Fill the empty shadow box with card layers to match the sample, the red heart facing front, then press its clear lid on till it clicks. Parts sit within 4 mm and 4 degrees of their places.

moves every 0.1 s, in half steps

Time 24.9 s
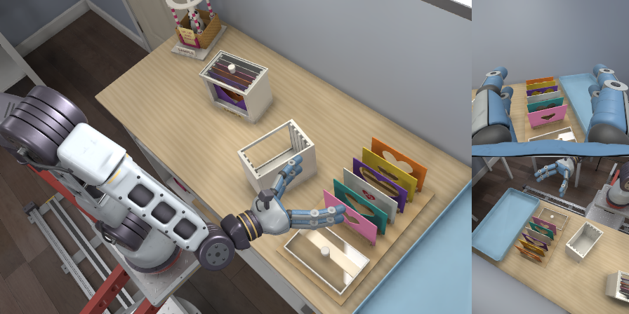C556 R500706359586514549550496414126t518426647i518574647m482574647r482426647e390627359

hold
B500505500
B500518500
B500533500
B500539500
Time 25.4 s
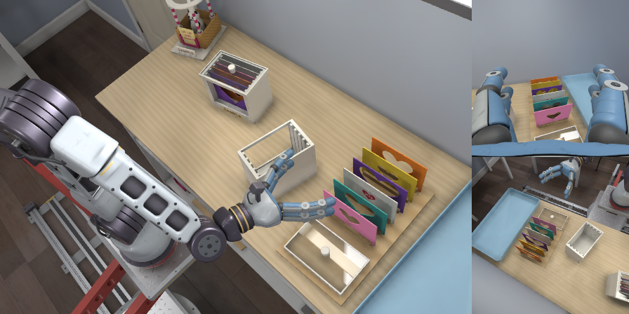C556 R495706363586514550551496414126t518426647i518574647m482574647r482426647e386627363

B500533500
B500518500
hold
hold
hold
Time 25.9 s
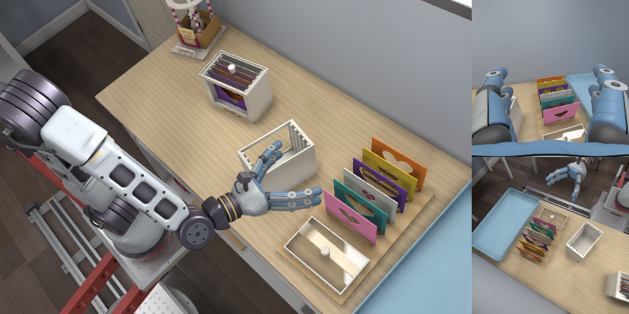C556 R489706370586514549550496414126t518426647i518574647m482574647r482426647e379627370

hold
hold
R515510506492488501500t500501500i500499500m500499500r500501500
R531522512486476502500t500505500i500495500m500495500r500505500
R541528515480470503500t500508500i500492500m500492500r500508500
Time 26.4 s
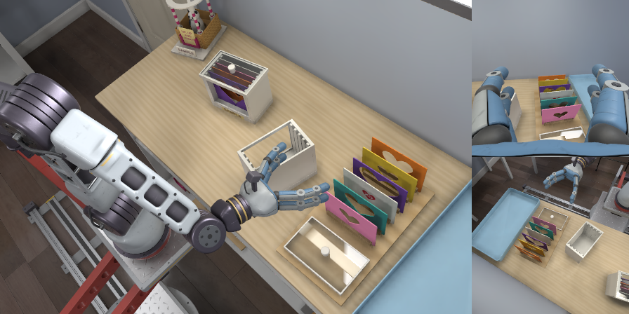C556 R492708371582517555557492418126t518428647i518572647m482572647r482428647e384628367

R537526514478468504500t500510500i500490500m500490500r500510500
R535524513478466504500t500510500i500490500m500490500r500510500
R533524512478466504500t500508500i500489500m500489500r500511500
R533522512478468504500t500506500i500489500m500489500r500511500
R531520512478468504500t500505500i500489500m500489500r500511500
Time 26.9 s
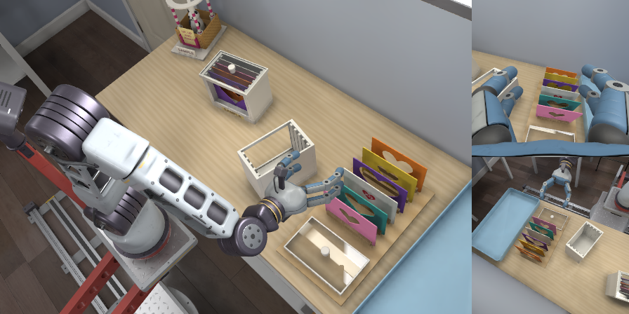C556 R501715375562532571578480441098t518442647i518556647m482556647r482444647e398631361

R529518511479466505500t500506500i500489500m500489500r500511500
R529518511479466505500t500507500i500489500m500489500r500511500
R529518511478468504500t500508500i500489500m500489500r500511500
R529518511479468502500t500508500i500489500m500489500r500511500
R528518513479466502500t500508500i500489500m500489500r500512500
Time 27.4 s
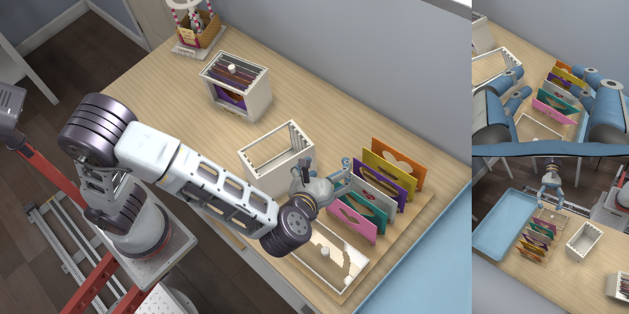C556 R508720378536550579593474473069t518453647i518539647m482539647r482461647e411636358

R529520511478466504500t500509500i500488500m500488500r500512500
R528518513478468504500t500509500i500488500m500488500r500512500
R528520513478468504500t500509500i500488500m500488500r500512500
R528520513478466504500t500510500i500488500m500488500r500512500
R528520513479466505500t500511500i500492500m500492500r500506500
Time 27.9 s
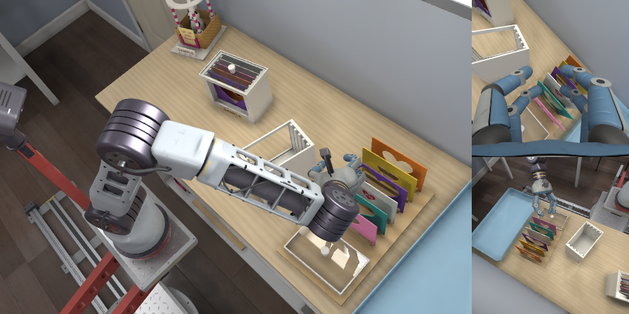C556 R514726381511566574597476507039t518467647i518522647m482522647r482478647e424643359

R528520513479468505500t500511499i500494499m500494499r500506499
R527520514478468504500t500511499i500495499m500495499r500505499
R527522514479468502500t500511500
R528522513479466502500t500505498i500490497m500490497r500509497
R530526514478466504500t500499500i500499500m500499500r500501500
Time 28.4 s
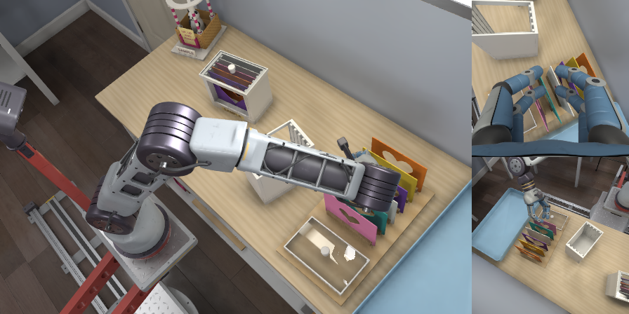C556 R520731384491578562592482536017t518482646i518515646m482515646r482485646e438652362

R530526516478466504500t500501501
R530530516478468504500t500502500i500499500m500499500r500501500
R528532515478468504500t500511496i500485494m500485494r500514494
R530538516478468504500t500501500i500502501m500502501r500499501
R530544516480468503500t500502500i500499500m500499500r500502500
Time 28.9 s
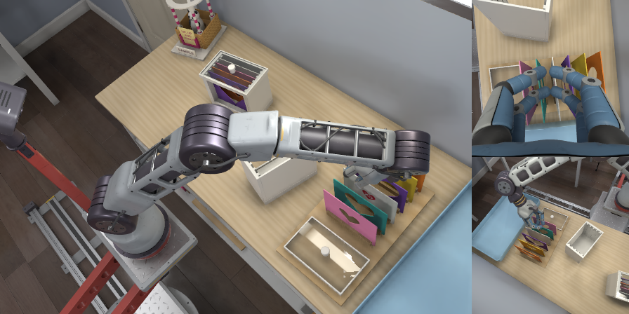C556 R528740387472588538576497565007t518486645i518508644m482509644r482491644e452665369

R521550512486478502500t500497502i500510503m500509503r500492503
R513548507t500499501
R504530501
Ri500502501
hold
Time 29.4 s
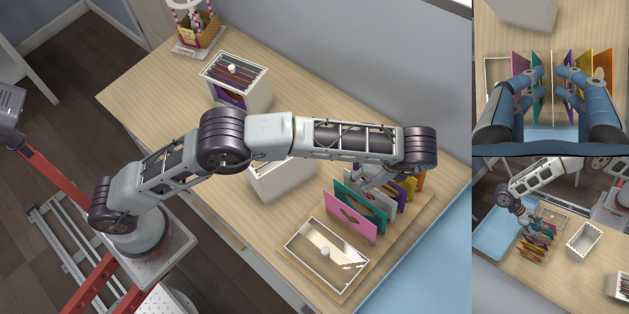C556 R530748388468589532571500570016t518484646i518516647m482515646r482485646e457672372

hold
R505522503
R509542504
R507550505
R502536501
R500522500
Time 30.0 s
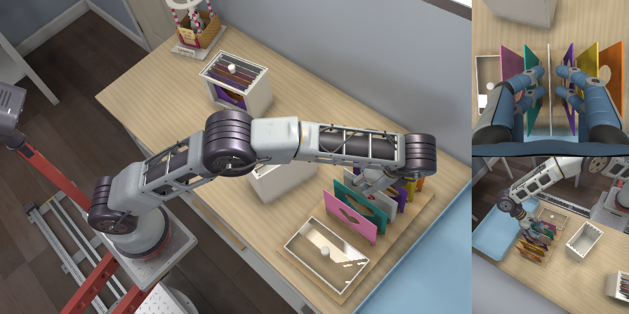C556 R531756389468589532571500570016t518484647i518516647m482515646r482485646e460675372

hold
hold
R500500500t500502500i500498500m500499500r500501500
Rt500505500i500495500m500496500r500504500
Ri500495500
Rt500505500i500495500m500496500r500504500
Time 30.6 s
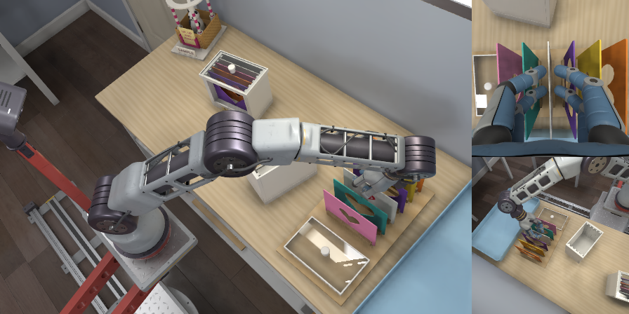C556 R531758389469589532571500570009t518488647i518513647m482513646r482487646e460675372

Rt500505500i500495500m500496500r500504500
Rt500505500i500495500m500496500r500504500
Rt500505500i500494500m500496500r500504500
Rt500504500m500496500r500504500
R500496500m500496500r500504500
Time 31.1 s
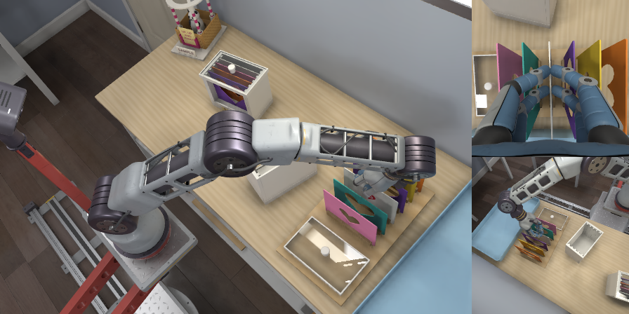C556 R531758389469589532571500570000t518494647i518507648m482508647r482492647e460675372

R500482500t500502499i500495498m500497499r500502499
R500464500t500504498i500493497m500495498r500505498
R500438500
R500420500m500496498
R500406500500504500500i500494497r500504498
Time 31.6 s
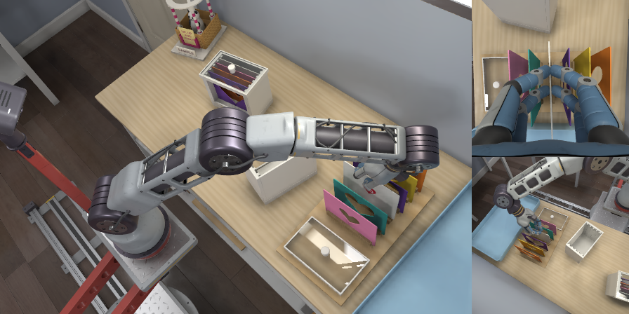C556 R531746389469589532571500570000t518494647i518507647m482508647r482492647e458672372

R500408500500510500500
R500418500499522502500m500496498
R500428500497534500500t500503498
R498440499497540500500i500495497
R496442499498540499500
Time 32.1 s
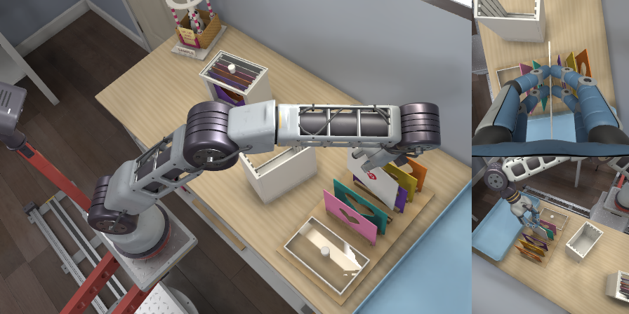C556 R531726389476590537585501553000t518494647i518506647m482508646r482492646e452665371

R490452503497540500500
R483456507497540500500i500495498
R474468513497540500500t500502499
R466476517497540500500
R462482519498540499500i500495498
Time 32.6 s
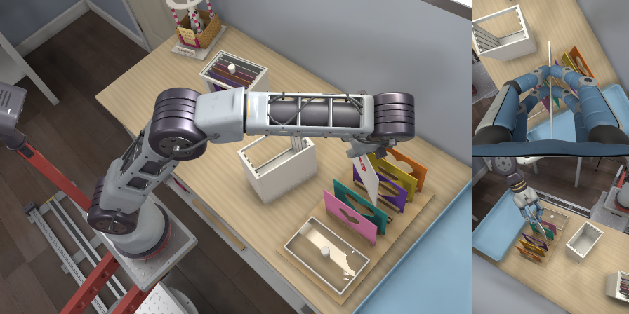C556 R526716392490591541598502521000t518494646i518506646m482508646r482492646e439652371

R462486519498540499500
R462490519497540500500
R460494521497540500500
R460494521497540500500
R460494521497540500500
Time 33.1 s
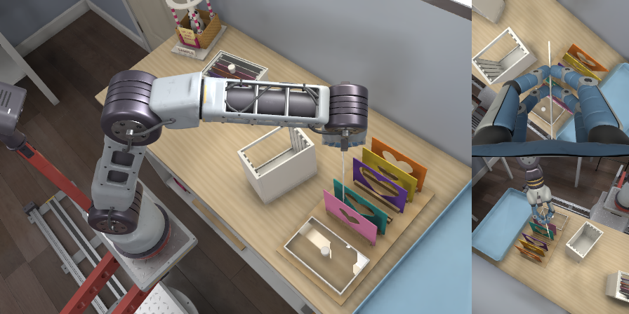C556 R517714397504592540599502485000t518494646i518506646m482508646r482492646e421640374

R460496521497538500500i500496498
R459498523497538500500
R459498523497540500500
R459498523497540500500
R459498523497540500500
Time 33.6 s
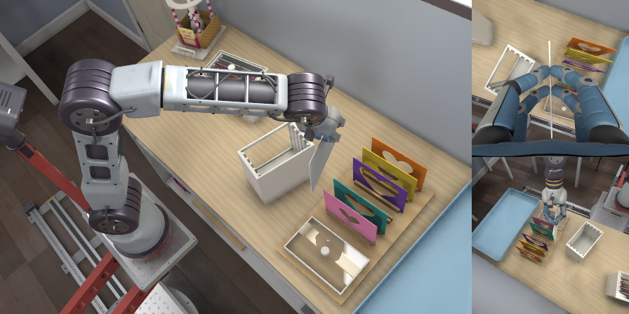C556 R507713402517592534588502452000t518494646i518507646m482508646r482492646e405633376

R458500524497540500500
R455500525497540500500
R453500525497540500500
R451500527497540500500
R446500530498538499500
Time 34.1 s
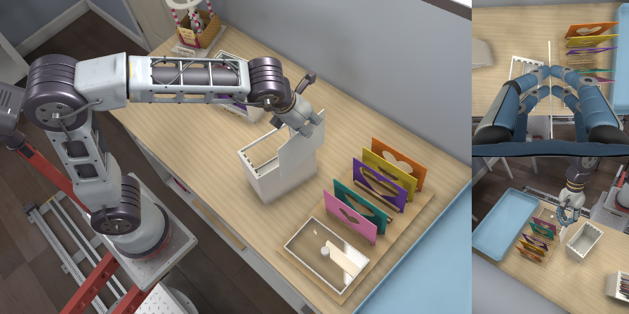C556 R496714408527593524565500424000t518494646i518507646m482508646r482492646e389629378

R442500533498534499500
R440502533499528502500
R449508530499518502500
R462510522
R480508510
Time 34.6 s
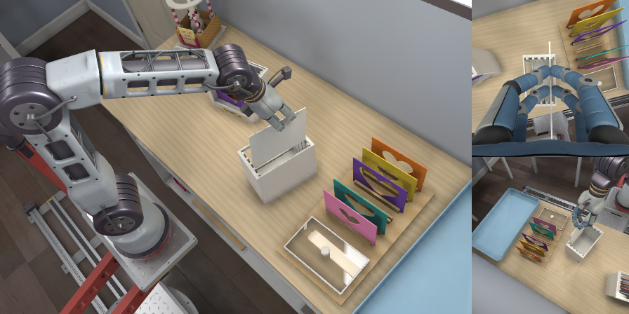C556 R483715416532593517549499413000t518494646i518507646m482508646r482492646e377627377

hold
hold
Rt500502498
hold
hold
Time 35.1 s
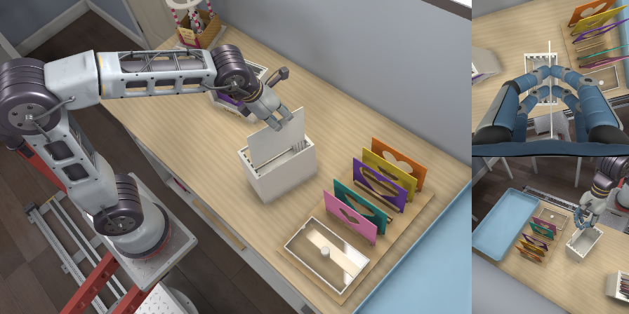C556 R482715416532593517549499413000t518493646i518506646m482508646r482492646e377627377

Rt500502499
hold
hold
hold
R500502500
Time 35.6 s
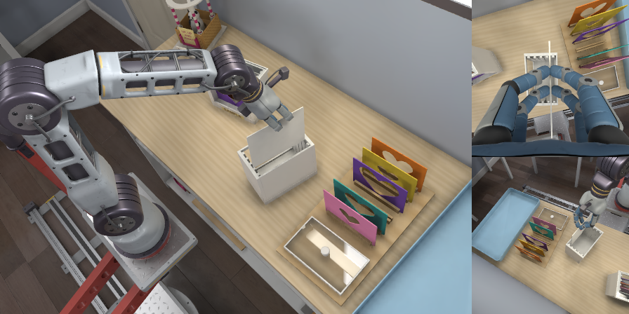C556 R482715416532593517549499413000t518493646i518506646m482508646r482492646e377627377

R502506501
R503510502
R500510503
R500512503
R502512501
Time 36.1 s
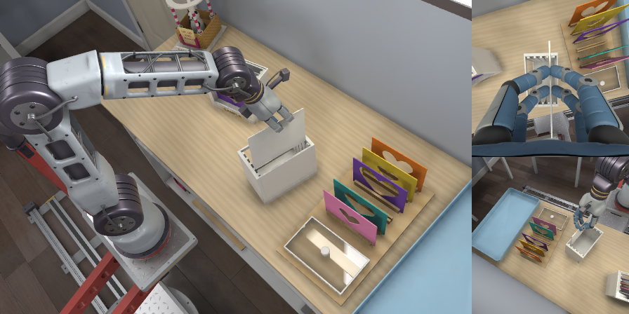C556 R482717416532593517549499413000t518493646i518506646m482508646r482492646e378627377

R504512501
R504510501
R507510505
R507508505
R505508503
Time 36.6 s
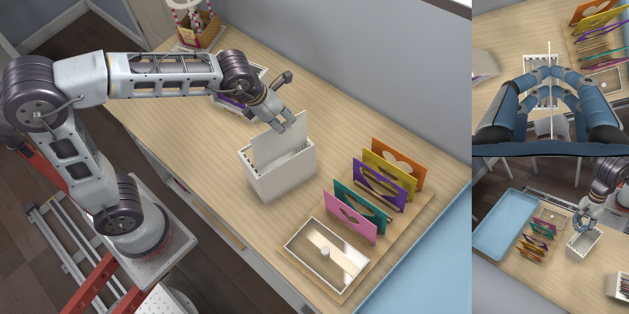C556 R484720417531593517549499413000t518493646i518506646m482508646r482492646e380627378

R502510501
R500512500
R497512498500498497500
R497512498
R497510498501500498500
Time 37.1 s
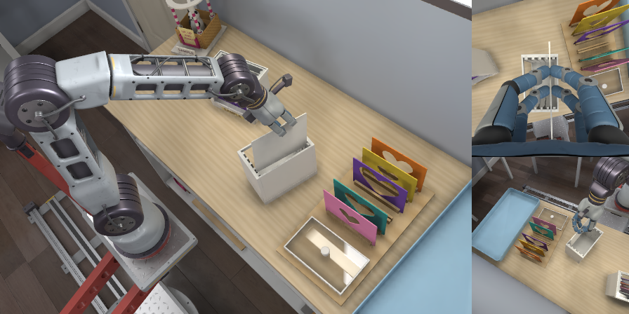C556 R484723417532593517550499413000t518493646i518506646m482508646r482492646e381627378

hold
hold
hold
R497518498501500498500
R491538496501500496500
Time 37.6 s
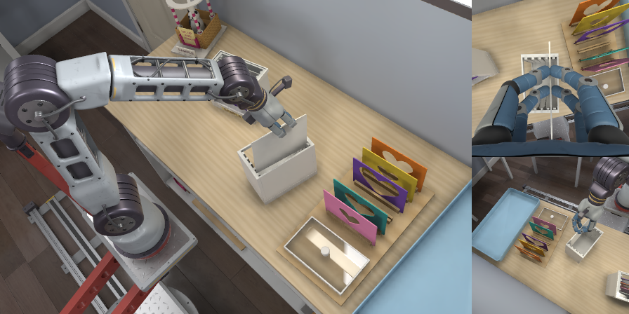C556 R483725417533593518549499413000t518493646i518506646m482508646r482492646e381627378

R487560493503500492500
R487574493503500492500
R490584493503500495500
R493582495502500497500
R497568498
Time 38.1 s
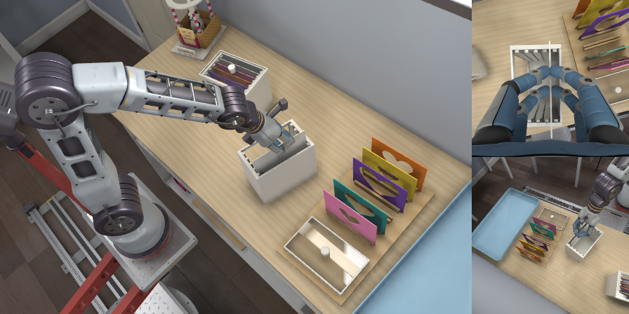C556 R481743415537591520549499413000t518493646i518506646m482508646r482492646e386628380

R497552500
R499532502
R500516500
Rt500500499i500499499m500498499r500502499
Rt500497500i500503500m500501499r500499499
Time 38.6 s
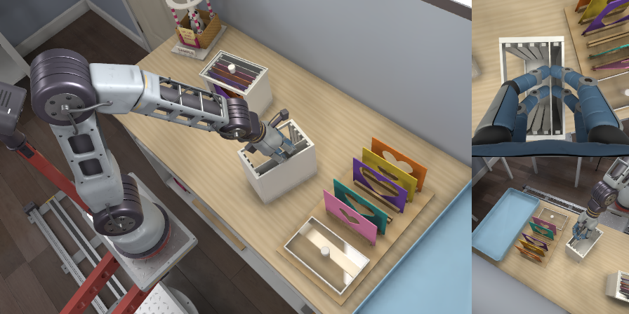C556 R481751415538590520549499413000t518493646i518506646m482508646r482492646e392629382

Rt500494501i500506501m500503500r500497500
Rt500495501i500506501
Rt500497501i500504501
hold
Rt500501500
Ri500499500
R500498500t500498500i500502500m500503500r500497500
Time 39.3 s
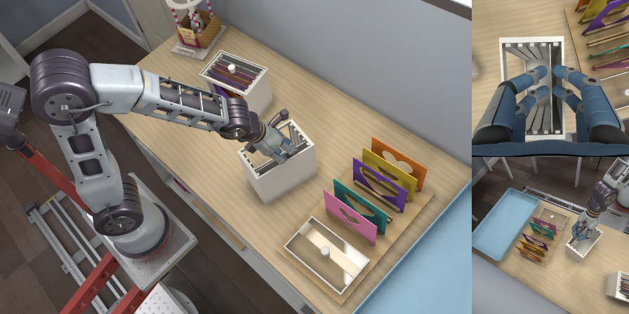C556 R481751415538590520549499413008t518488646i518512647m482510646r482490646e392629382

R500480500500504500500t500495500i500505500m500506500r500494500
R501462498500508500500t500496500i500504499m500505500
R513454485500518500500i500503500
R528460471500530500500
R537476458500538500500
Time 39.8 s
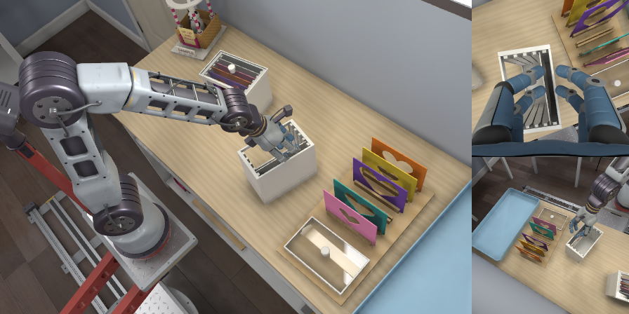C556 R484742411540590514535499406016t518484646i518516647m482516646r482484646e387628380

R544490453500538500500
R545500451502538501500
R543500454502538501500
R540500455500538500500
R539500456500540500500
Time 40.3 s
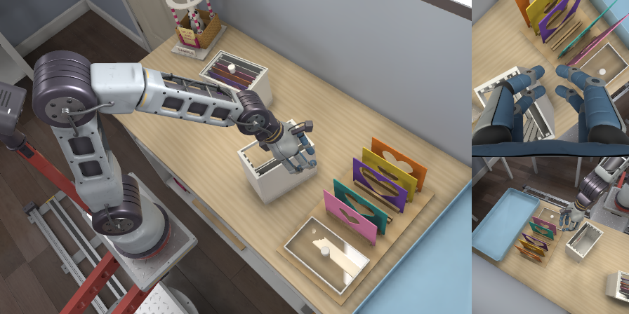C556 R494742400542591503505500400016t518484646i518516647m482516646r482484646e393630380

R540500457500540500500
R539500459499538502500
R539500456499538502500
R537500458500538500500
R540502457500538500500
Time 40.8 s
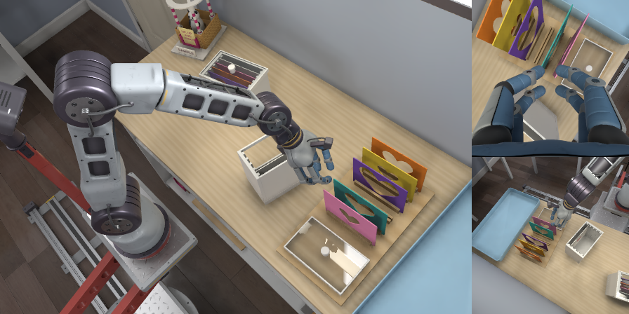C556 R505742388539591488469501405016t518484646i518516647m482516646r482484646e402632381

R541504456500538500500
R543506454500540500500
R545508451500540500500
R547512448499538502500
R547516448499536502500
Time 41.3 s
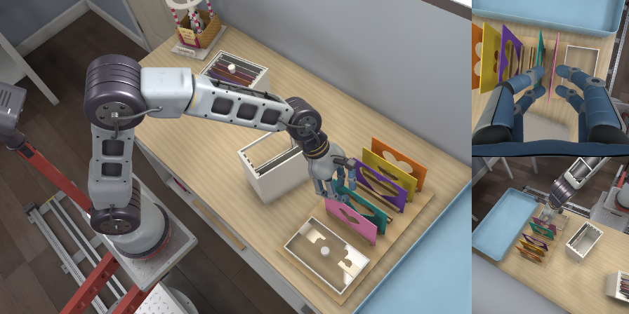C556 R515743376533591476441500419016t518484646i518516647m482516646r482484646e414637381

R540524457500530500500
R529528469498520499500
R514518483498510499500
hold
hold
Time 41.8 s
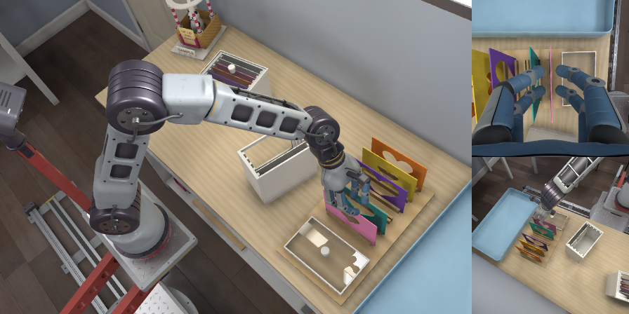C556 R521748369529591471429500430016t518484646i518516647m482516646r482484646e423641380

hold
R503512500
R506526499
R506538499
R503540500
R502534501
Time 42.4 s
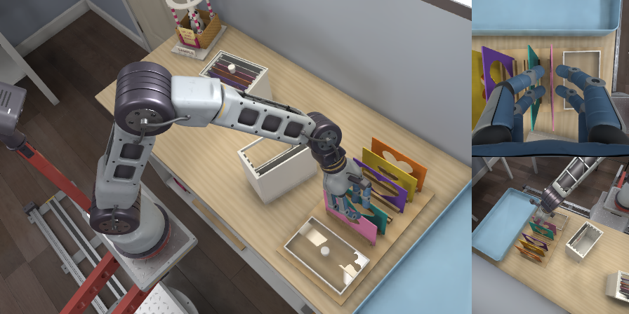C556 R522754369529591471429500430016t518484646i518516647m482516646r482484646e427643380

R499524502
R499510502
hold
hold
Rt500501500i500498500m500499500r500501500
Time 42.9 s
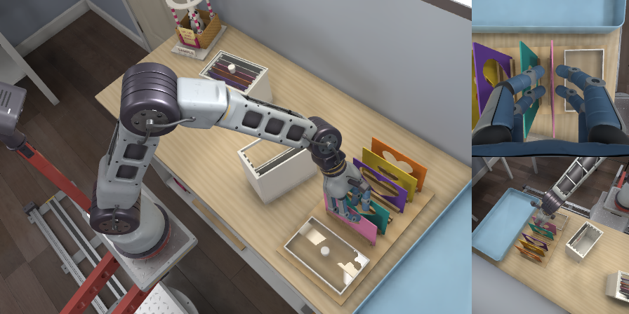C556 R522758369529591471429500429016t518484646i518516647m482516646r482484646e428644380

Rt500505500i500494500m500496500r500504500
hold
Rt500505500i500494500m500496500r500504500
Rt500505500i500494499m500495500r500504500
Rt500505500i500494499r500504500
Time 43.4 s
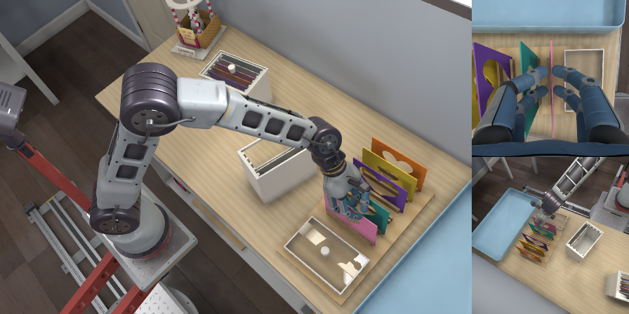C556 R522758369529591471429500430003t518490646i518509647m482511646r482488646e428644380

Rt500505500i500495500m500495500r500504500
Rt500504500m500495500r500505500
R500498500i500497500m500495500r500505500
R500484500t500502499i500497498m500498499r500502499
R498466503t500504498i500493497m500495497r500505497
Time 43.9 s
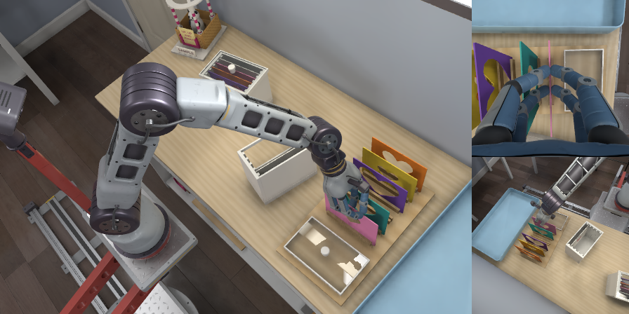C556 R522757369529591471429500430000t518494647i518507647m482507647r482492647e428644380

R486442512
R474426526500498500500
R464412536500492500500r500504498
R460410538500484503500
R462416537500474503500
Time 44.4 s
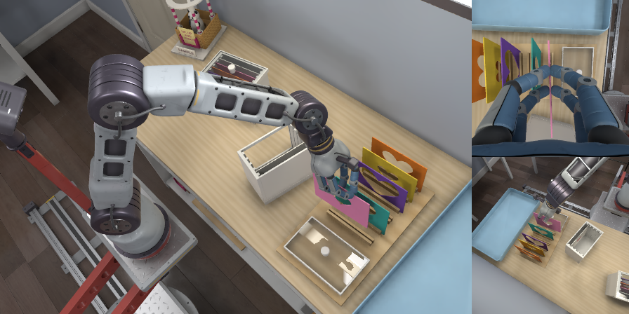C556 R516740375530591472432500427000t518494647i518506647m482507646r482492646e414636381

R467428533500466503500
R470436528500460503500t500503498i500495497
R473442525501460506500
R475446521501460506500
R477450523500460503500i500495498
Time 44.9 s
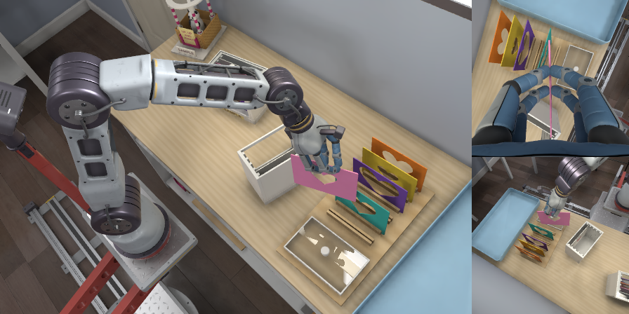C556 R508722383534592484461498408000t518494646i518506646m482507646r482492646e399631379

R473456527500460503500
R470466535499460504500
R468476541499460504500i500495498
R467484543502458504500
R465490546502458504500i500496498
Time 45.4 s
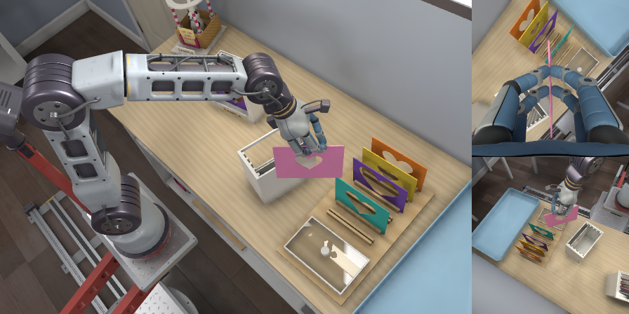C556 R500713393536593496496498400000t518494646i518506646m482507646r482492646e389629378

R465494546500460503500t500502498
R462496549500460503500
R463498552502460504500
R459500557501460506500t500503499
R458504559499460504500
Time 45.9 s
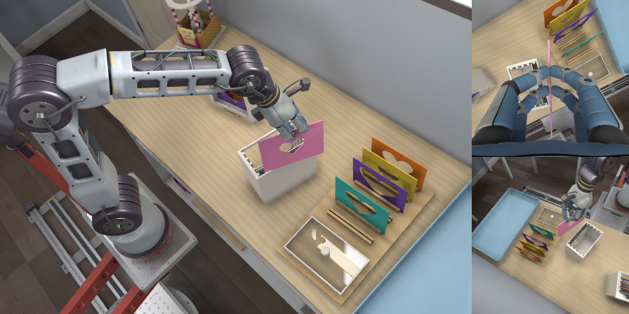C556 R490713406532594509531499405000t518493646i518506646m482507646r482492646e382628378

R455506563500466503500
R455508563500472503500
R462510554502484501500
R474512536502494501500
R487510518
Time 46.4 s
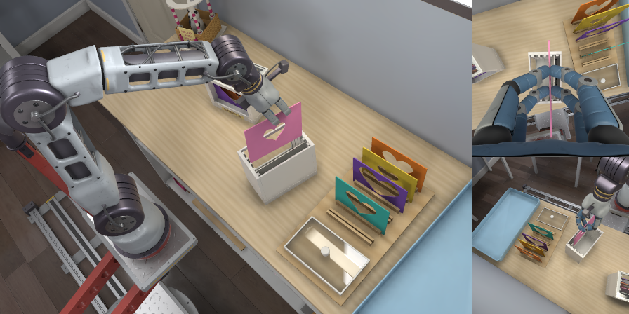C556 R480715420528595515549499413000t518493646i518506646m482507646r482492646e379627378

hold
Rt500502499
R500500500
hold
hold
